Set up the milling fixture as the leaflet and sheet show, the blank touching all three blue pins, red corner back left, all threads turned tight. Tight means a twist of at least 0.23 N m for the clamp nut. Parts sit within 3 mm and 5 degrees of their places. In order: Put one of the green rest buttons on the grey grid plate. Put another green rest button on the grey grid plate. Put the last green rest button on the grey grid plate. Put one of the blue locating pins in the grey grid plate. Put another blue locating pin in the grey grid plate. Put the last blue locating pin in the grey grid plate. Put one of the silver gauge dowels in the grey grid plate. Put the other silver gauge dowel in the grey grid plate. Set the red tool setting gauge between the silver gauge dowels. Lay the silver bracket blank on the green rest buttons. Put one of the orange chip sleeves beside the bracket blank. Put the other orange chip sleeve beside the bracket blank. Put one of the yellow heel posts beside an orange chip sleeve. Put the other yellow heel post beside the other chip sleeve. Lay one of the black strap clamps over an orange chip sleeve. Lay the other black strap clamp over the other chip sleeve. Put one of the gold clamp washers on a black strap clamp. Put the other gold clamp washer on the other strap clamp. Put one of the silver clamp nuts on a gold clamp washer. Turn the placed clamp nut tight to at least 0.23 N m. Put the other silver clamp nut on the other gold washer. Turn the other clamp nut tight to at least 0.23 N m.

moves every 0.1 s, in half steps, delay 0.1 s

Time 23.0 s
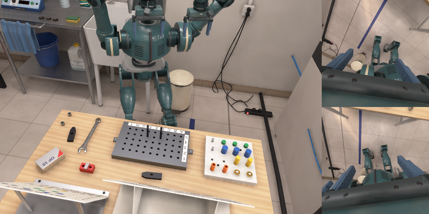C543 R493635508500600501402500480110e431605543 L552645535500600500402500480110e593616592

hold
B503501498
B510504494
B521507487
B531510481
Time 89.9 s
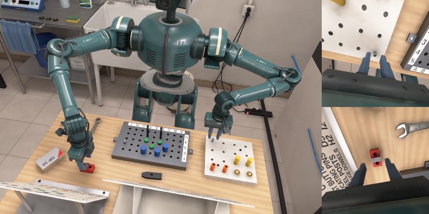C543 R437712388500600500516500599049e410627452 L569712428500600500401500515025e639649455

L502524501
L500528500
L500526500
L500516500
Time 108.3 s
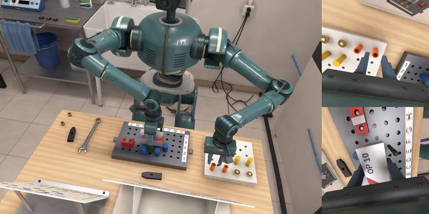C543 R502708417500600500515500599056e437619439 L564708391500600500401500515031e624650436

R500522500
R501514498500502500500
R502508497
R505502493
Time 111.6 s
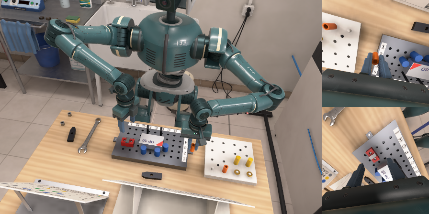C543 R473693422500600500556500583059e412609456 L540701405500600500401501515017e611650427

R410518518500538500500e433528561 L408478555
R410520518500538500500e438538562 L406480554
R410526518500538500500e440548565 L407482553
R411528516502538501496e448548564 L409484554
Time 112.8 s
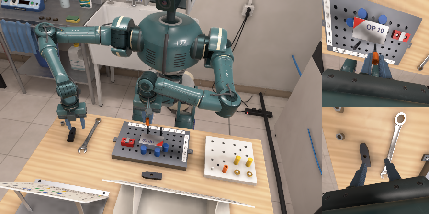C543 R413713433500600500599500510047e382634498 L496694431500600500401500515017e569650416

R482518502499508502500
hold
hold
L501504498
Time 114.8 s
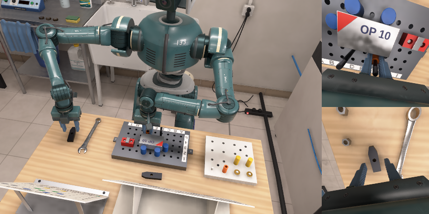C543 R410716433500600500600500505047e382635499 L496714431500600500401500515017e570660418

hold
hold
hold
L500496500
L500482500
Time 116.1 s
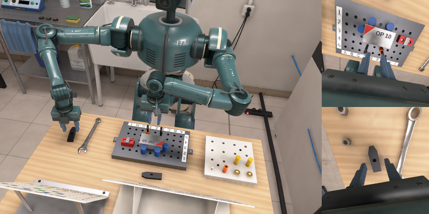C543 R409717433500600500600500505047e382635499 L505689426500600499401500514027e579646416

L591468453500496500500
L596480450500496500500
L599490449500494500500
L596500450
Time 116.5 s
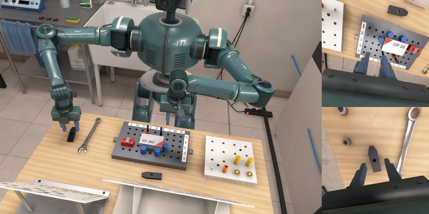C543 R410717433500600500600500505047e382635499 L524682416500600500401500511030e598639420

L597508448501496498500
L596514450501494498500
L596520450500494500503
L592528452500496500500
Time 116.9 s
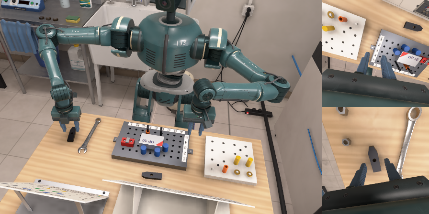C543 R410717433500600500600500505047e382635499 L545683405500600500400500507030e615640428

L591538453498496499500
L588548454498496499500e543510540
L580556458500496500500e533508533
L568568465500496500500
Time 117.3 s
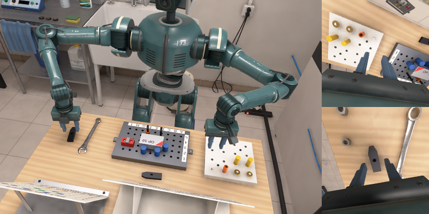C543 R410716433500600500600500505047e382635499 L564691395500600500400500504033e626643437

L554574472
L534564482499498497500
L515546493
L502526497
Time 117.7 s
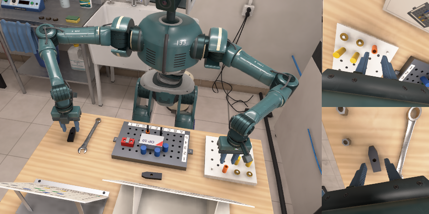C543 R410717433500600500600500505047e382635499 L576705389500600501400500502033e629646441

hold
hold
hold
hold
L500514500
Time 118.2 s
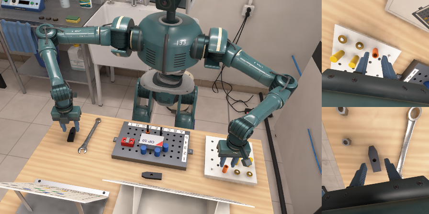C543 R410717433500600500600500505047e382635499 L576708388500600500400500502033e629647441

L500530500
L500536500
L500532500
L500520500
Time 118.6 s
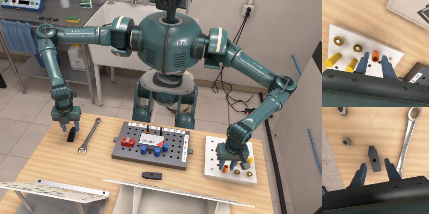C543 R410717433500600500600500505047e382635499 L576714388500600500400500502033e629649441

hold
hold
L500498500500500500467
hold
hold
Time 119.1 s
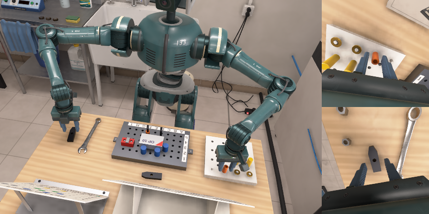C543 R410717433500600500600500505047e382635499 L576716388500600500400500502032e629650441

L500500500
hold
hold
L500498500
L500484500
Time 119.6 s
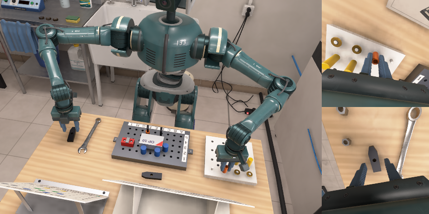C543 R410717433500600500600500505047e382635499 L576716388500600500400500502016e629650441

L496466502
L475456515
L452456530500502500500
L430460541500506500500
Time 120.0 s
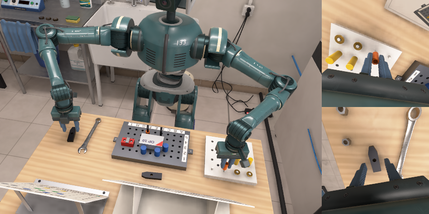C543 R410717433500600500600500505047e382635499 L574710389500600500400500502016e629648441

L420466549500506500500
L412470553500506500500
L411474555502504501500e457494463
L412476553502504501500e456492462
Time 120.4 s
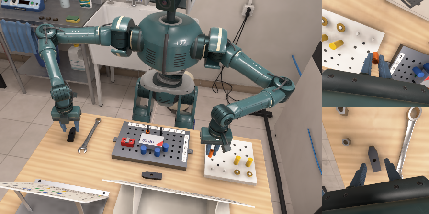C543 R410717433500600500600500505047e382635499 L558702399500600499400500506016e624647436

L412478553500506500500
L411480555500506500500
L409478554502506501500
L412482553502506501500
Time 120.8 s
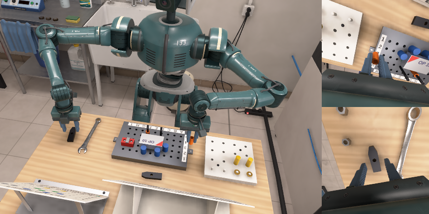C543 R410717433500600500600500505047e382635499 L539697411500600499400500509016e612647427

L411484555500506500500
L414488554500506500500
L420492549
L439500535502504501500
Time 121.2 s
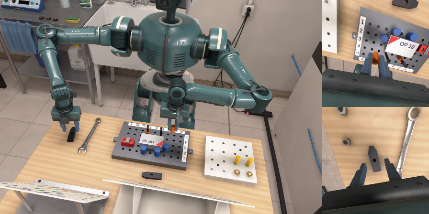C543 R410717433500600500600500505047e382635499 L520694423500600500401501514016e595646419

L461506524
L482506512
hold
hold
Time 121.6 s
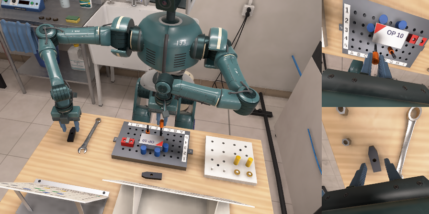C543 R410717433500600500600500505047e382635499 L511694428500600500401500515016e585647417

hold
L500504500
L501508498
L501510498
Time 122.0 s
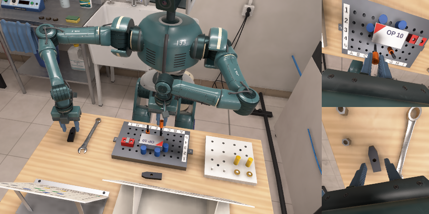C543 R410717433500600500600500505047e382635499 L511695428500600500401500515016e585647417

L500512500
L500518500
L500526500
L500538500
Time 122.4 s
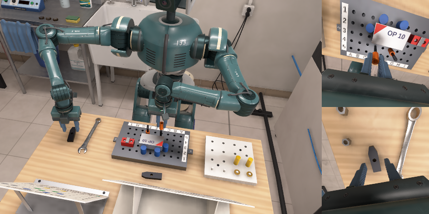C543 R410717433500600500600500505047e382635499 L511698428500600501401500515016e585649417

L500550500
L501556498
L501554498498500499500
L500542500
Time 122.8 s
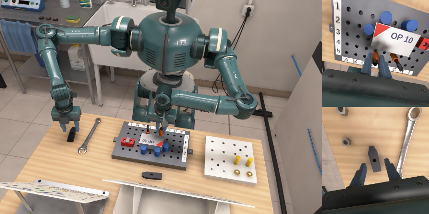C543 R410717433500600500600500505047e382635499 L511710428500600500401500515016e585655418

L500530500
L500518500
L500510500
hold
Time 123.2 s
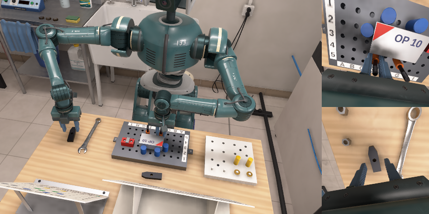C543 R410716433500600500600500505047e382635499 L511714428500600500401500516016e585657419

hold
L500504500500500500510
hold
hold
hold
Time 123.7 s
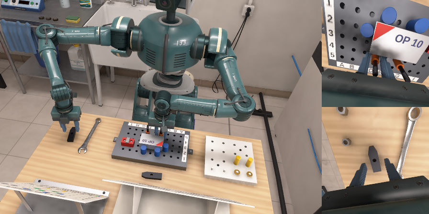C543 R410717433500600500600500505047e382635499 L511715428500600500401500516026e585657419

L500490500
L500474500
L501452498
L506430499
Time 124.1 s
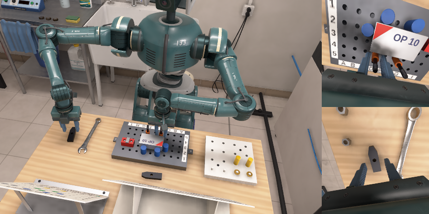C543 R410717433500600500600500505047e382635499 L511711428500600500401500516026e585656418

L516418494500498500500
L535410488502496501500
L555420480502496501503
L575436472500494500500
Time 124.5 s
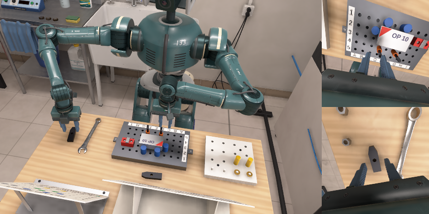C543 R409717433500600500600500505047e382635499 L516693426500600500401500514026e589648418

L592458466500492500500
L598478464500492500500
L601492463501492498500
L600504465501492498500
